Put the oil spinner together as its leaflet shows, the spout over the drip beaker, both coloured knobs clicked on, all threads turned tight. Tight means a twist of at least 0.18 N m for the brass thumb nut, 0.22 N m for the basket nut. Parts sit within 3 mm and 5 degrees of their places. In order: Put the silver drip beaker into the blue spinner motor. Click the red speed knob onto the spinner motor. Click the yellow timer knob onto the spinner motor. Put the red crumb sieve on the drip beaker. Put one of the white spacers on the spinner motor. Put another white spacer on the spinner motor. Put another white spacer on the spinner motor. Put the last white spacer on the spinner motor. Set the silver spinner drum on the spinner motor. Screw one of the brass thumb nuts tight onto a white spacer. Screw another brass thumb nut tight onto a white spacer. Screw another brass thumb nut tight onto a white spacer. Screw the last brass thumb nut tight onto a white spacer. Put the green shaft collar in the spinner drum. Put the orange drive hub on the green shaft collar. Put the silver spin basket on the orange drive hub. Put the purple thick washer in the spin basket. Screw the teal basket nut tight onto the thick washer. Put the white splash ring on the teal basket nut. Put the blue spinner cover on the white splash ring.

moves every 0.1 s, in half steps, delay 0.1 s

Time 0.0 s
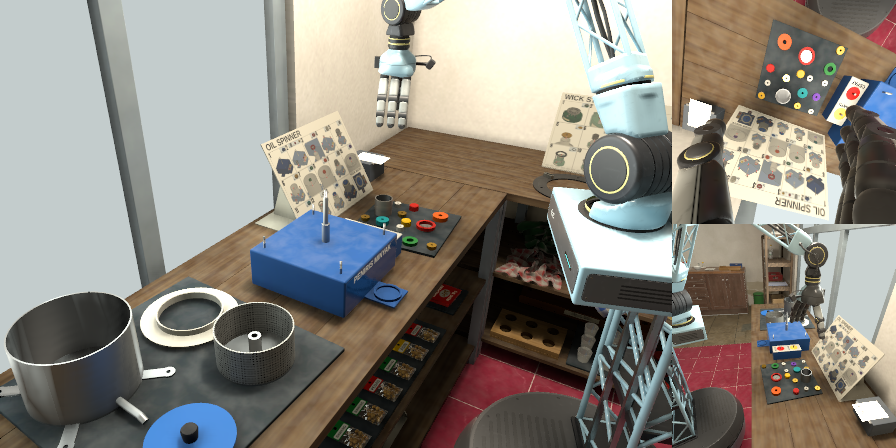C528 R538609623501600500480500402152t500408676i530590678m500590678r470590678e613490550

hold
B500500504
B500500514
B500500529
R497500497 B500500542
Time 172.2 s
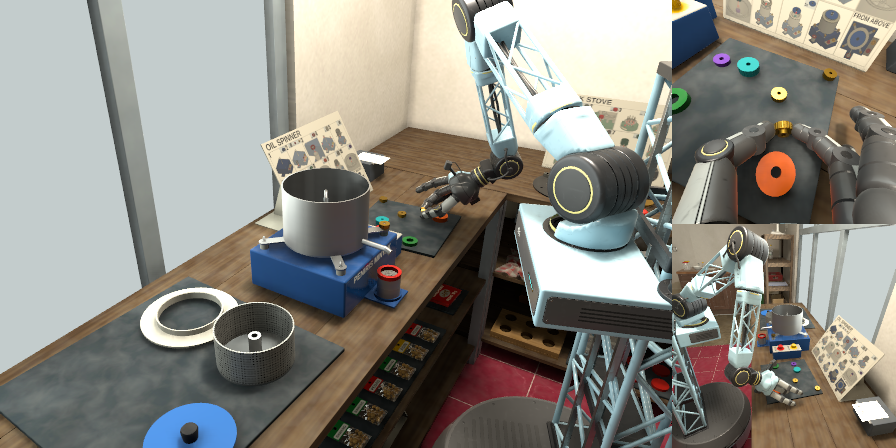C528 R567685619424564512511494599021t500476675i530595676m500520678r470594676e581536581

Ri500502499m500493498r500502499
Rr500502499
Ri500502499r500502499
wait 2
R500502500
R499506498
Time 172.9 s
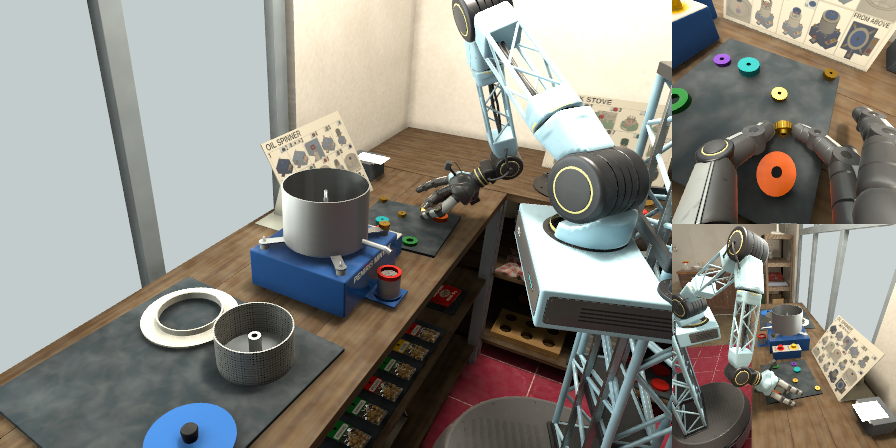C528 R567685619424564512511494599022t500476676i530597675m500521678r470597675e581536581

R499510498
R500510500
R500510500t500506498m500492497
R500500500t500507498i500499501m500489497r500499500
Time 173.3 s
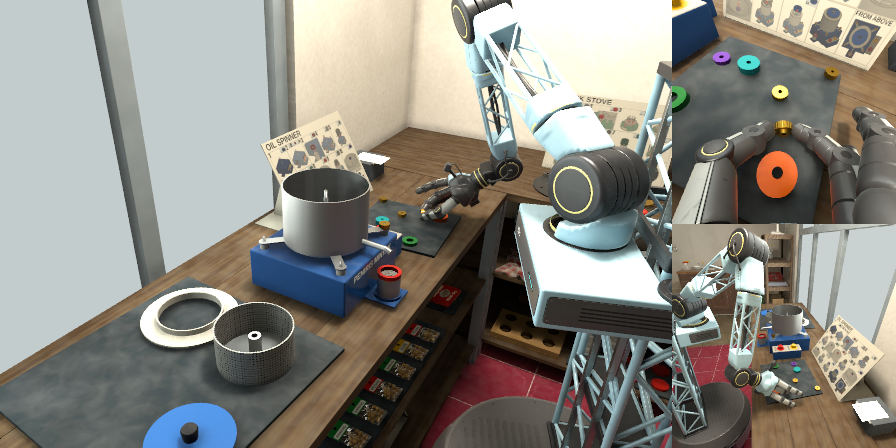C528 R567686618424564512511494599022t500476676i530597675m500521678r470597675e581537581

Ri500498501m500489496r500498501
hold
Rr500498501
hold
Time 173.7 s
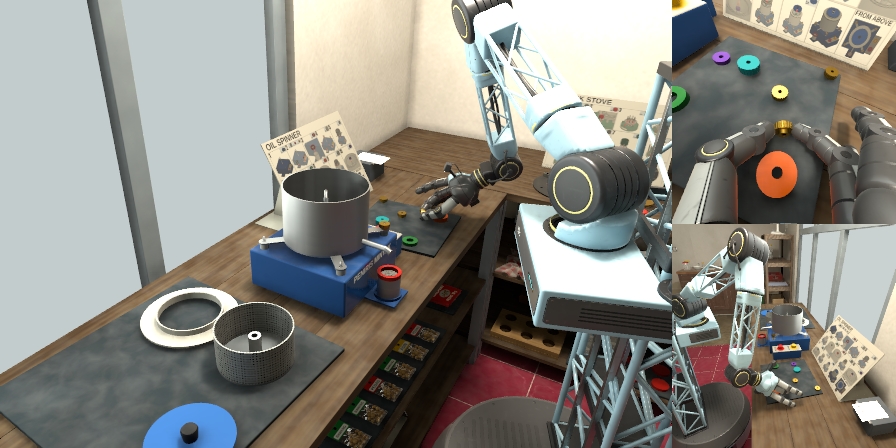C528 R567686619424564512511494599021t500476675i530596676m500520678r470597675e581537581

hold
Rt500504499m500494498r500499500
Rt500501500m500499500r500501500
Rt500499500m500501500r500501500
Rr500500501
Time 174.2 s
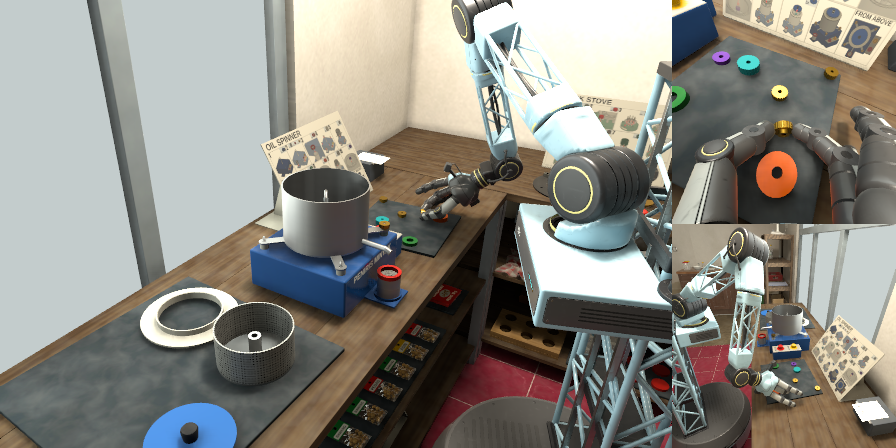C528 R567686619424564512511494599022t500476676i530595676m500521678r470597675e581537581

Rt500498500m500500499r500499500
Rt500498500m500501500r500499500
Rt500495500m500504500r500500499
Rt500493500i500514492m500506500r500514492
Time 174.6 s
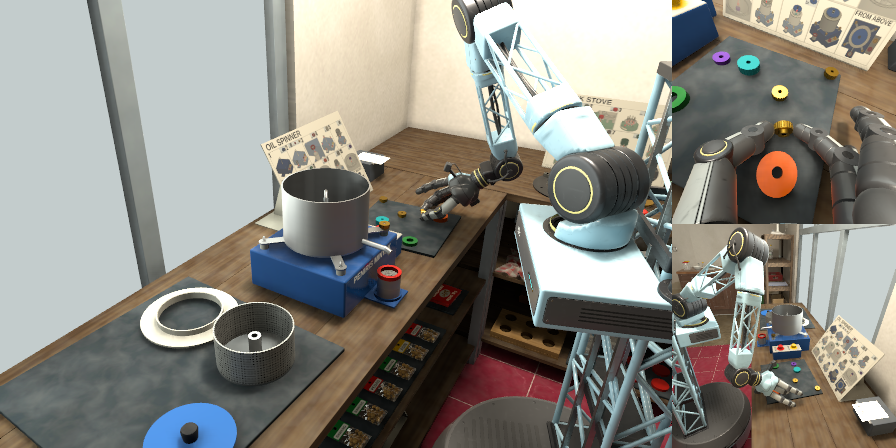C528 R567686619424564512511494599025t500474676i530595676m500523678r470597675e581537581

Rt500492500i500517491r500516491
Rt500493500i500517490r500523485
Ri500515489r500516488
Ri500513490
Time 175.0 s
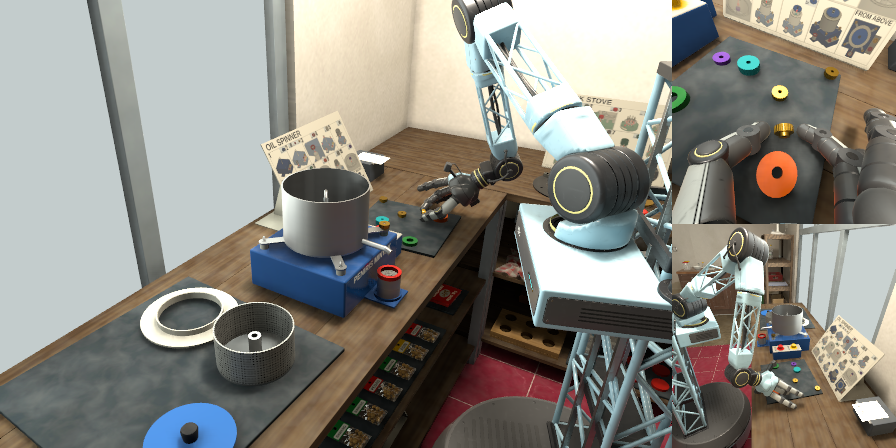C528 R567686619424564512511494599037t500468675i530611668m500528678r470613666e581537581

Rt500497501i500510492r500505496
Rt500498501
Ri500502498
Rt500499501
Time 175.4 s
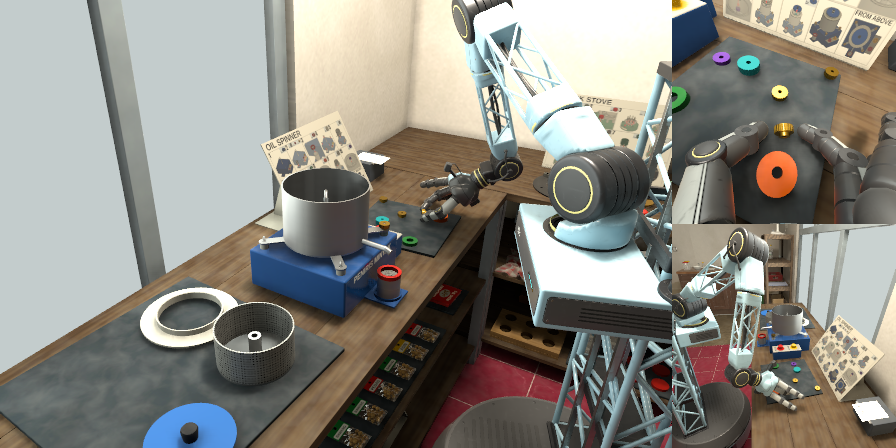C528 R567686619424564512511495599039t500466676i530624658m500529678r470625657e581537581

Rt500500501
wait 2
R498480501t500500501
R498460501499500498500t500501500
R497458499499500487500t500502499
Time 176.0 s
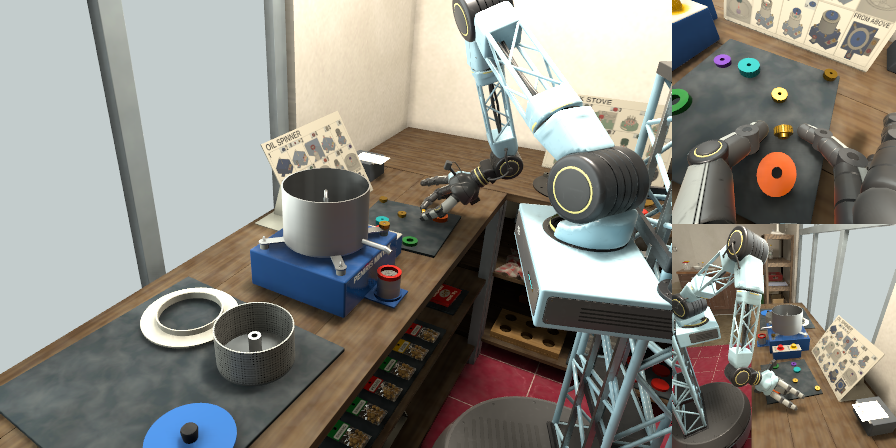C528 R567684619424564512511495599039t500467677i530624657m500529678r470624657e581535580

R497472499497500473500t500502499
R494482500497500462500
R494488500498500453500t500501500e450444417
R491492499498500449500e446452414
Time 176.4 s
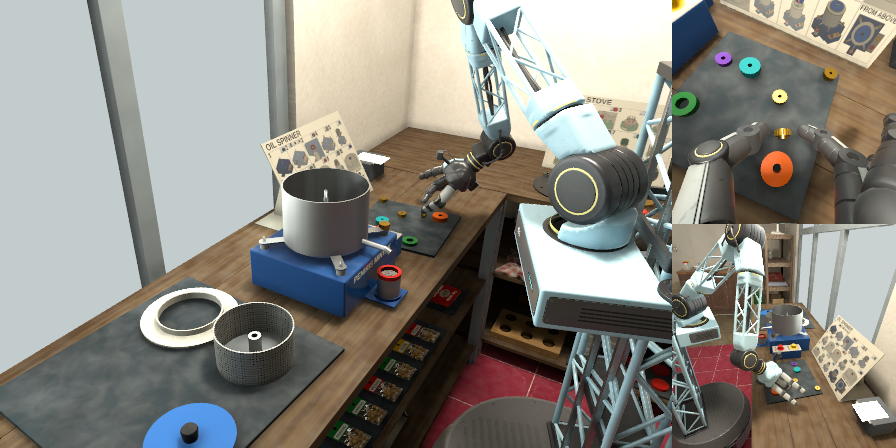C528 R567678618442581510509495599037t500468676i530624657m500529678r470624657e573522564

R492494501498500449500e455460424
R492494501497500451500e466470436
R493494503498500453500e466480445
R490496502498500455500e450496448
